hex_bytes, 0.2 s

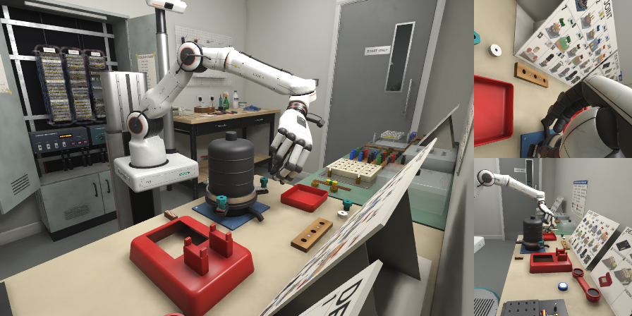R 126 254 696, -49 87 -7, 14 0 -99, 34, tips 21 38 177, 34 94 178, 9 94 178, -14 57 94, -30 56 84. Base. Camera 361, 0 29 96, 100 -1 0

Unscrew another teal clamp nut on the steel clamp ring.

6CA7A988780B75180DBF9800800800800800800800800800800800800800800800800800800
